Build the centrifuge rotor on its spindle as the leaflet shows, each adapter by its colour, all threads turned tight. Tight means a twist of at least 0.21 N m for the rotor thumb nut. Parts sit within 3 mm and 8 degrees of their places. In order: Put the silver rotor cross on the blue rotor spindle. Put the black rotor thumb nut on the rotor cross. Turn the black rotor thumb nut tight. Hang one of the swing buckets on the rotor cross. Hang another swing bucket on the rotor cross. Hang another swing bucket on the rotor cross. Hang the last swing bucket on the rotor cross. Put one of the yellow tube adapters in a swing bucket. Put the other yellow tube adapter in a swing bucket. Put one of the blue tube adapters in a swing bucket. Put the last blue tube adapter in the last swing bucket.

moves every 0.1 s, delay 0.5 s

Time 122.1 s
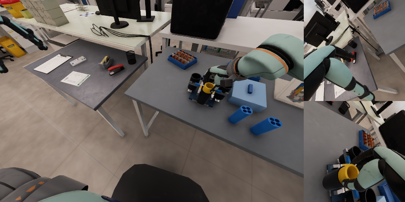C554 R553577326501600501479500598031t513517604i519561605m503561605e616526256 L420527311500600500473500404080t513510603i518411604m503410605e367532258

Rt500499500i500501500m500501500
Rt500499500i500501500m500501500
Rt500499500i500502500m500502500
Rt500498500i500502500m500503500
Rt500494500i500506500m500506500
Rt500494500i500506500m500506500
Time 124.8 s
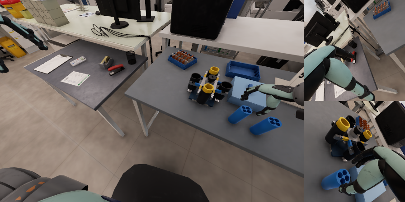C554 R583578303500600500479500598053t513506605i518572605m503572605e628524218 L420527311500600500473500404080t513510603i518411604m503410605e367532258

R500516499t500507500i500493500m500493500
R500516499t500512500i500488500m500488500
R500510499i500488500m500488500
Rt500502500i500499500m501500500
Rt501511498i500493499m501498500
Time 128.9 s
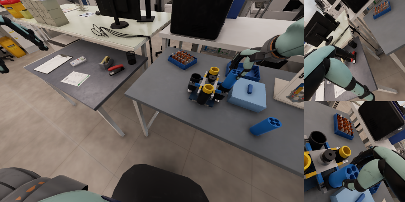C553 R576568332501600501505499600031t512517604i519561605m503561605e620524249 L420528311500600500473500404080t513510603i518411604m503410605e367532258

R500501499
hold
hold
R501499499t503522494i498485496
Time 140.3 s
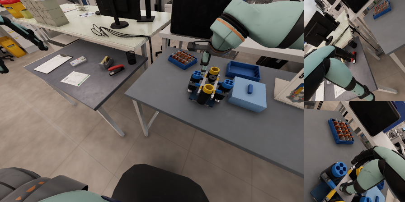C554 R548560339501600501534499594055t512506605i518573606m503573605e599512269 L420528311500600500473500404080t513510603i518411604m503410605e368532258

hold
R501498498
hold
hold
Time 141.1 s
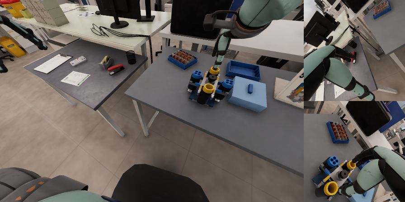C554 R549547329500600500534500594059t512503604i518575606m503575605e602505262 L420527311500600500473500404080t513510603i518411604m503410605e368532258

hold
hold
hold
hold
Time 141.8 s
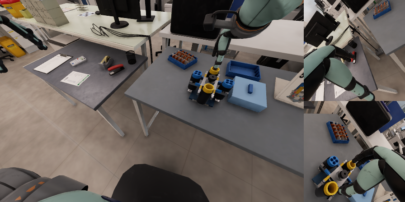C554 R549547329500600500534500594059t512503604i518575606m503575605e602505262 L420527311500600500473500404080t513510603i518411604m503410605e368532258

done
